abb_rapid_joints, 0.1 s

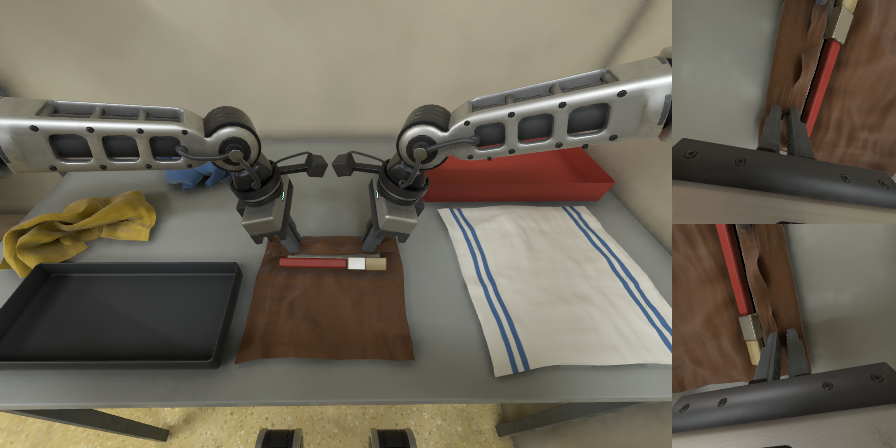R joints 101 29 -117 103 -80 54 -22, 423 -58 25, 0 24 -97, 100 0 0, 10. L joints 90 35 -104 104 -88 63 -22, 421 73 25, 1 -25 -97, -100 0 0, 9. Torso joints 346. Base. Head 0 49. Camera 117 0 417, 66 0 -75, 0 -100 0
T_ROB_R: MoveAbsJ [100.6,29.2,-117.2,102.9,-79.8,53.5,-22.4], vmax, fine, tool0;
T_ROB_R: g_MoveTo 9.7;
T_ROB_L: MoveAbsJ [90.3,35.5,-104.4,104.4,-87.9,62.7,-22.5], vmax, fine, tool0;
T_ROB_L: g_MoveTo 9.1;
Set_torso [346.1];
Set_base [0.0,0.0,0.0];
Set_head [-0.1,48.7];

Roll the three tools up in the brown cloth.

T_ROB_R: MoveAbsJ [100.0,29.3,-117.3,102.7,-79.6,53.3,-22.9], vmax, fine, tool0;
T_ROB_R: g_MoveTo 6.7;
T_ROB_L: MoveAbsJ [90.2,35.0,-104.6,104.1,-88.2,62.8,-22.2], vmax, fine, tool0;
T_ROB_L: g_MoveTo 6.0;
Set_base [-0.2,0.0,0.0];
Set_head [-0.1,48.9];
